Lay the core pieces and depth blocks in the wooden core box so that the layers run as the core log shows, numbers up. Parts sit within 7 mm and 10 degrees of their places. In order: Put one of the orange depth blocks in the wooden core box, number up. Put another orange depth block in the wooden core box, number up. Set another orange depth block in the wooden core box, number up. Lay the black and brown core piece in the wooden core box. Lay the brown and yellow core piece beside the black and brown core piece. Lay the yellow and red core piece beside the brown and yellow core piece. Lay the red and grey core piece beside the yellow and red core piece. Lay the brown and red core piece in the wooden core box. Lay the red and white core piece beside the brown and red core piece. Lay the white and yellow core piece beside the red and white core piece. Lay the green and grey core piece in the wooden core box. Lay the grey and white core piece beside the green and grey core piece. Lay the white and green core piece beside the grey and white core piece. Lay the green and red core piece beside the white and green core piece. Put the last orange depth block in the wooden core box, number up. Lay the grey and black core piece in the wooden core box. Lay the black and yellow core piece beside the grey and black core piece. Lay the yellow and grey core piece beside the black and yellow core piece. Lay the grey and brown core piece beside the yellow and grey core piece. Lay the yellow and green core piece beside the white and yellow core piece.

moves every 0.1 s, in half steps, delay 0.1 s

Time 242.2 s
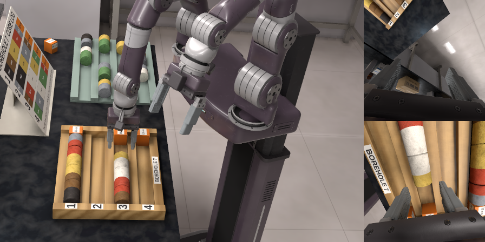C535 R488784611500600500401500489061e502661626 L518698525473592473570500429094e580620587

R476494628
R477498629
R477500629
R476498628
R477498626
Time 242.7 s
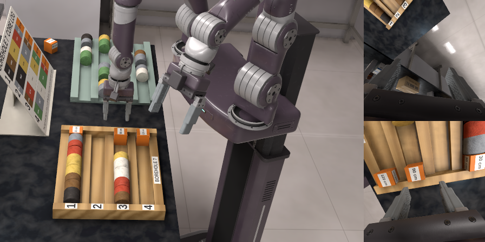C535 R481783645500600500401500489061e491656647 L518697525473592473570500429094e580620587

R474496626
R471494626
R473494628
R473494628
R473494619
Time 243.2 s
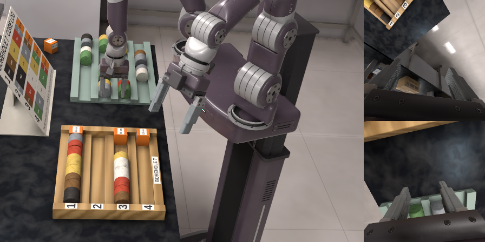C535 R475783679501600499401500489061e482656676 L518697525473592473570500429094e580620587

R475494605
R477494592
R478494585
R481494579
R482494575
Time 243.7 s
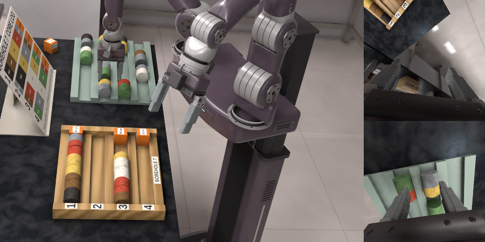C535 R470783705501600500401501489061e478656699 L517697526473592473570500429094e580620587

R481494579
R481498596
R481506605
R487512582
R493514550
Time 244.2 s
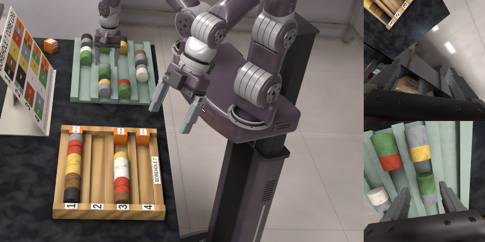C535 R464784729500600499401500489061e483660713 L518697526473592473570500429094e580620587

R499508521
hold
hold
hold
hold
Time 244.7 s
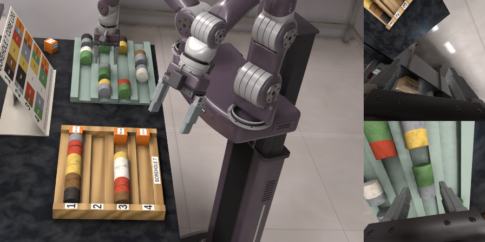C535 R463786733500600500401500489061e483663716 L518697525473592473570500429094e580620587

R501502499
R501518499500498500500
R499536499
R499550499
R501552499
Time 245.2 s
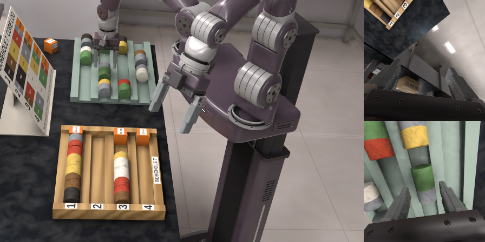C535 R463792733501600500401501488061e482667718 L518697526473592473570500429094e580620587

R501536499
R501516499
hold
R504498499
hold
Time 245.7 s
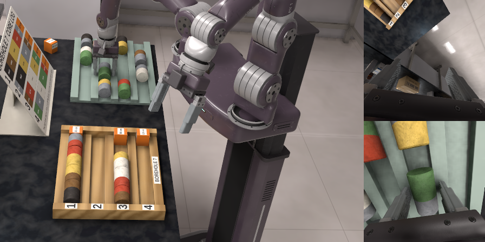C535 R463799733501600500401501488061e479674719 L517697526473592473570500429094e580620587

R501498499500500500472
hold
hold
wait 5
R503498497
hold
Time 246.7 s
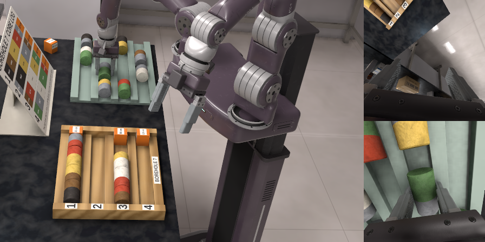C535 R463799733501600500401501488047e479674719 L517697526473592473570500429094e580620587

hold
R503478497
R501454496
R504424490
R510408476
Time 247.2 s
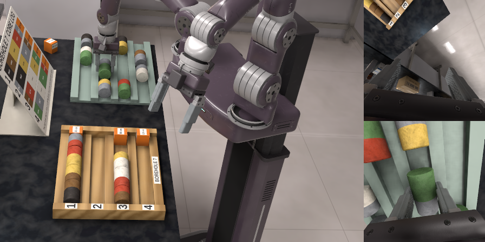C535 R463792733501600500401501488047e480670718 L517697526473592473570500429094e580621587

R519424440
R529452405
R533474387
R534488379
R533496384
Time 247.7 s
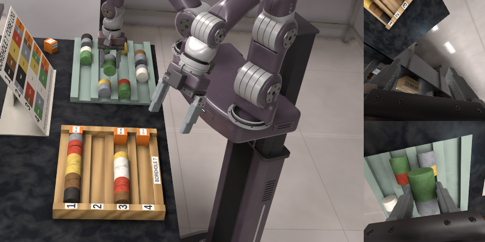C535 R470778711500600501401500488047e483653705 L518697525473592473570500429094e580621587

R533498392
R536498392
R537498385e488500404 Le500502500
R536498378e496502390
R538498375e510502381 Le501504501
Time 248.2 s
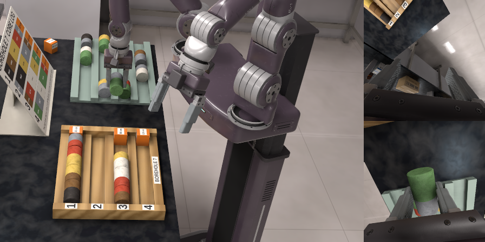C535 R479778680501600501401501488047e478651683 L517697526473592472570499429094e580621587

R538496375e519500375
R538496378e529500374
R538498378e540502377
R538498378e553500384 Le500500500
R537498379
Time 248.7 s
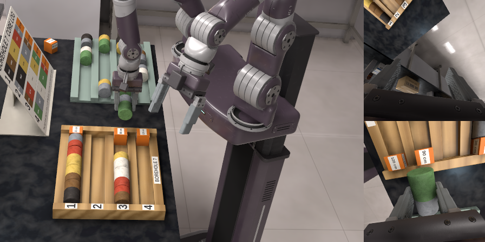C535 R489778647500600502401501488047e484651648 L517697525473592473570499429094e580622587

R537498379
R536498378
R536498378
R534496379e566510450 Le500498500
R536494378e565514454
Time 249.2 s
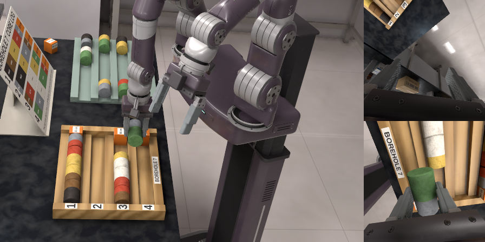C535 R500779614501600501401501489047e502652622 L518697525473592473570500429094e580621587

R537494377e555516453
R537498377497502500500e543522453
R537502377e539530454
R536508381e535540453
R530516406e525544460 Le500498500
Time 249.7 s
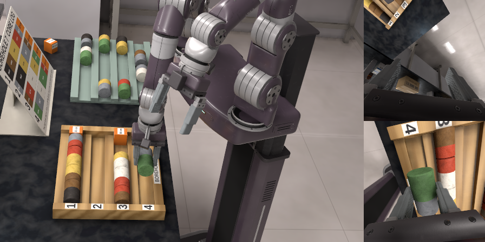C535 R509779581500600502401500489047e517657609 L518698525473592473570500429094e580621587

R519522440
R508518472
R503506491
hold
hold
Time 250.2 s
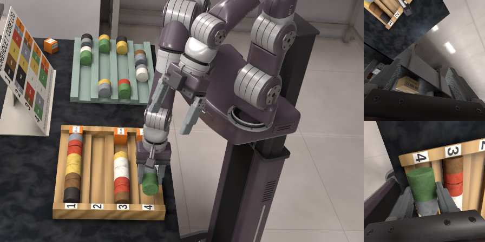C535 R513784569500600501401500489047e521666603 L518698525473592473570500429094e580621587

hold
hold
hold
R500498506
hold
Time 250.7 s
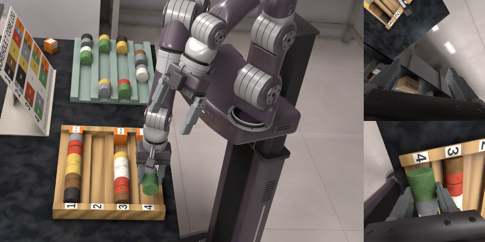C535 R513784569500600501401500489047e521666603 L518698525473592473570500429094e580621587

hold
R500498503
R499508501
R496522501
R497538503
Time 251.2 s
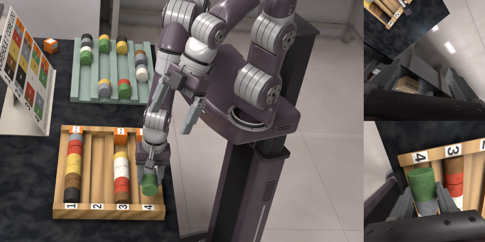C535 R512786569500600501401500489047e521666602 L518698525473592473570500429094e580621587

R500546503500500500500
R501544501
R501538501
R501524499
R501510496
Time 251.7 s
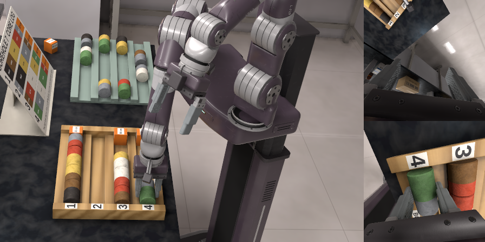C535 R512798569500600502401500489047e519677599 L518698525473592473570500429094e580621587

R503500497
hold
hold
hold
R500498503500502500514
hold
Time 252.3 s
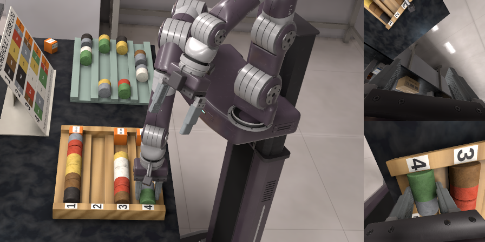C535 R512799568500600501401500489047e519678598 L518698525473592473570500429094e580621587

R500498503500500500500
hold
R501488501
R501470501
R497448514
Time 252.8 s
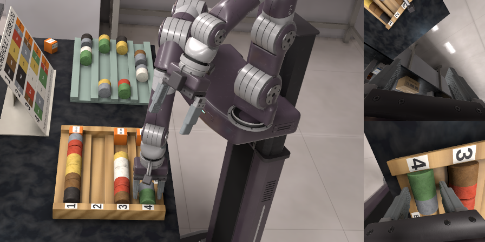C535 R512797568500600501401500490061e519678598 L518698525473592473570500429094e580621587

R490432538
R484438568
R475460599
R470482619
R471494626
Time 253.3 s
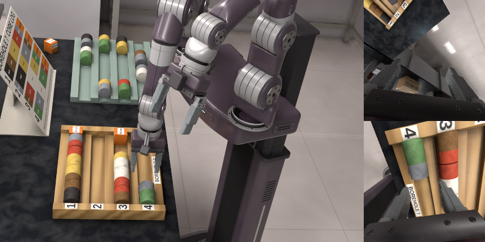C535 R508783585500600500401500489061e517662607 L518698525473592473570500429094e580621587

R474498626
R477500626
R479500627
R480500629
R481500627500500500500
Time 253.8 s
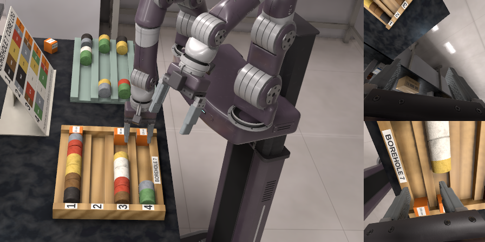C535 R501783619501600500401501490061e504656621 L518698525473592473570500429094e580621587

R484500630
R490500630
R491500629
R493500627
R495500622
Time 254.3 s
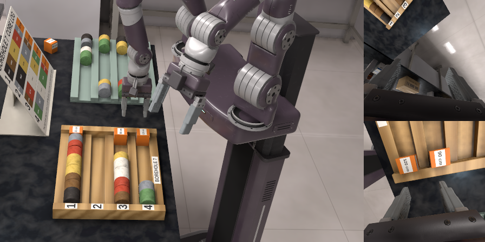C535 R496783653501600498401501489061e487656646 L518698525473592473570500429094e580621587

R498500619504500501500
R501498619
R504498619
R505500623
R507500624
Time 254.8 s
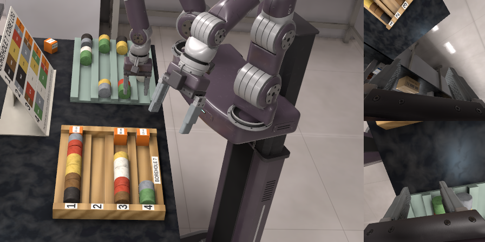C535 R495783685501600498401500489061e484656686 L517697525473592473570500429094e580621587

R508498626
R511498626
R512500624
R511502623
R512504619e549516548 Le501500499
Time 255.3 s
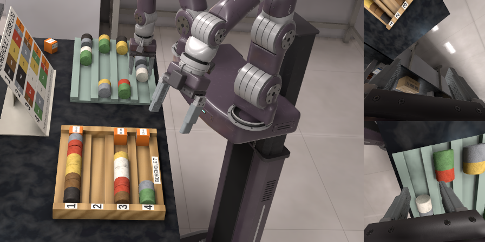C535 R497783720501600499401500489061e500656714 L518697526473592473570500429094e580621587

R512508599e537522539
R512512571e522520532
R509512540503498500500e510516521
R504506516e503506508
Re500500500
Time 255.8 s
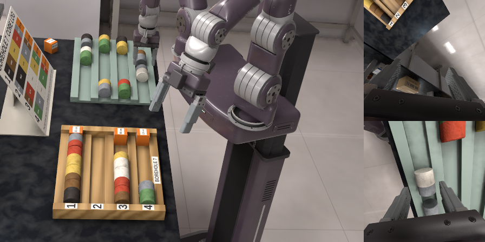C535 R500786739500600499401500489061e508660724 L518697526473592473570500429094e580621587

R501498499
hold
R500508497
R496526496
R496542496
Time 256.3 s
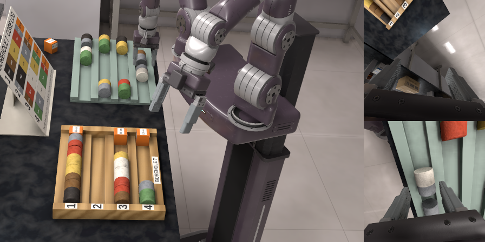C535 R499788739500600500401500489061e508661725 L518697526473592473570500429094e580621587

R500552497
R501544499
R501524499
R500508497
hold
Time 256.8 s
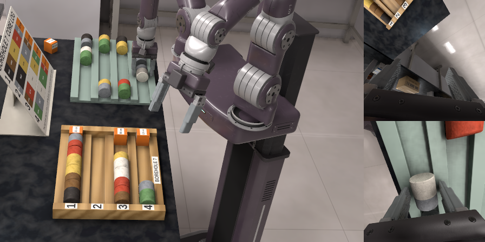C535 R499798739500600499401500489061e505671729 L518697526473592473570500429094e580621587

R501498499
R501498499500500500472
hold
hold
hold
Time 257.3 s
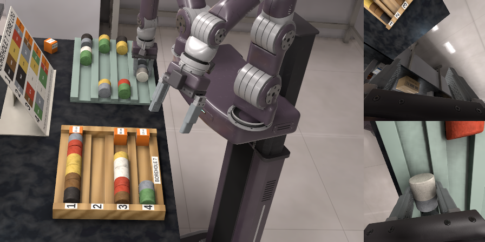C535 R499798739500600500401500489047e505672729 L518697526473592473570500429094e580621587

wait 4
R501498496
hold
hold
hold
Re500504492
Re508504483 Le500498500
Re511506474 Le500496500
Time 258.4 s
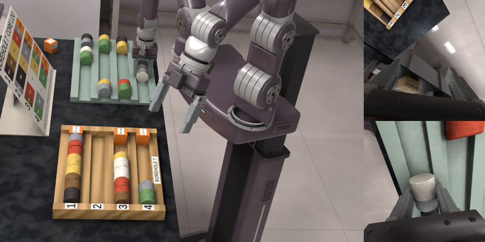C535 R499798739500600500401500489047e505672728 L518697526473592473570500429094e580621587

Re511506474 Le499498501
Re511508474 Le499500501
R500490497e511498477
R500472497e508478480
R499446496e511460474
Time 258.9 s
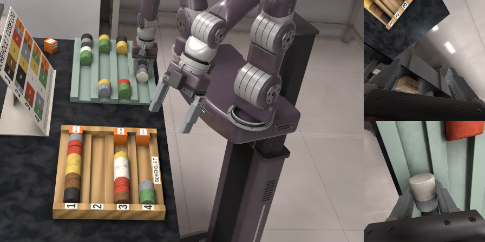C535 R499798738500600500401500489047e508673722 L518697526473592473570500429094e580621587

R496420487e511434463 Le500496500
R487414465500494500500
R472434428500484500500
R459462399499468499500
R457484384499444499500
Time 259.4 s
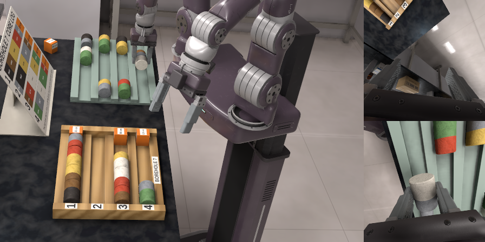C535 R496780730500600501401500483047e509657710 L518697526473592473570500429094e580621587

R461494377497428500500
R466498374497420500500
R472498374497416500500
R478498372496414501500
R483500369496414501500
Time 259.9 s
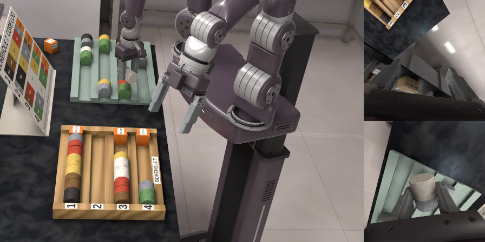C535 R486778698501600501433502426047e500653689 L517697526473592473570499429094e580621587

R492500369497414500500
R497498368497414500500
R503498368497414500500
R512498368497414500500
R516498370497416500500
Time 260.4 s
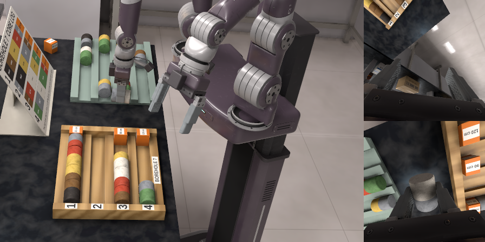C535 R484778663501600501509501400047e496652664 L518697525473592473570500429094e580621587

R523498371499416499500
R529496371499414499500
R536496372496414499500
R541498375496414499500
R547498378497416497500
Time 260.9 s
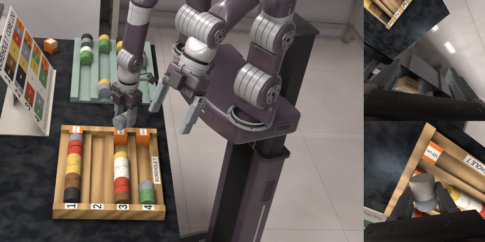C535 R490778628500600502578501437047e504653640 L518697525473592473570500429094e580621587

R553498381497418497500
R557500385497426497500
R560506391497442497500
R554512405499462499500
R539520435497482500500
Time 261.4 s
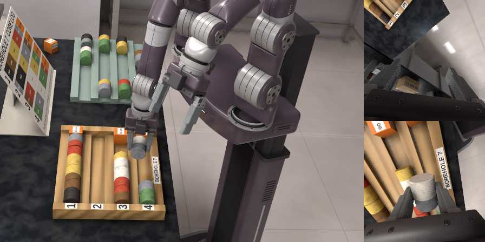C535 R504779597500600502600500502047e516658622 L518698525473592473570500429094e580621587

R522520466496494499500
R510510487
hold
hold
hold
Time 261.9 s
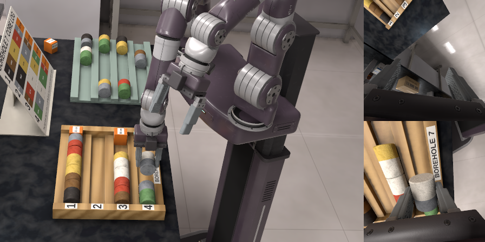C535 R510783587501600501599499510047e519663616 L518698525473592473570500429094e580621587

hold
hold
R499500504
R500500506
hold
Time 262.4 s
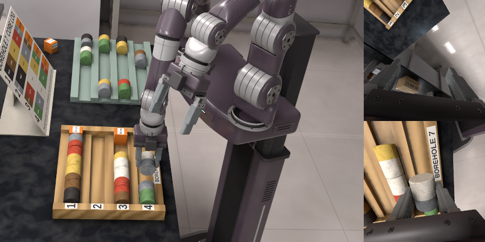C535 R510783587501600501599499511047e519663616 L518698525473592473570500429094e580621587

hold
R501510504
R500524506500498503500
R500538506
R501548504
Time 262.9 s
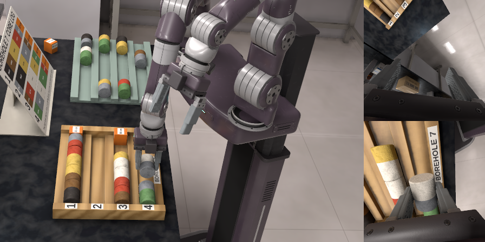C535 R510787588500600501599500511047e519665615 L518698525473592473570500429094e580621587

R500546500
R500538500
R501524499
R501510496
R501500496
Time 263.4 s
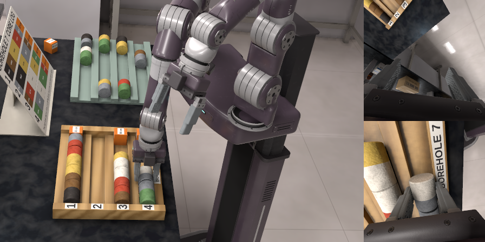C535 R510798588500600501599500511047e518675611 L518698525473592473570500429094e580621587

hold
R501498501
hold
R501498501500500500515
hold
hold
